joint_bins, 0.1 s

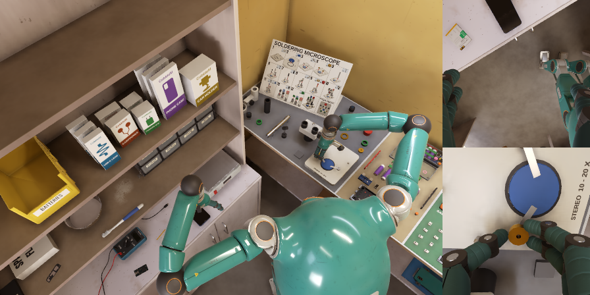R joints 106 68 -86 114 -85 77 120, 452 -174 43, -1 1 -100, -62 78 1, 19, tips 0 -18 145, 12 17 146, -12 19 147. L joints 125 139 -80 138 -63 104 -62, 223 421 205, 0 0 -100, 0 -100 0, 126, tips 0 75 145, 12 -74 147, -12 -74 147. Torso joints 428. Base. Camera -253 332 1350, 55 -3 -84, -19 -98 -9

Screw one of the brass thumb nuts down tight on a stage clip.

127 128 130 128 127 129 102 53 128 127 128 128 130 128 128 128 128 128 128 128 128 128 128 128 255 128 128 128 128 128 128 128 128 128 128 128 128 128
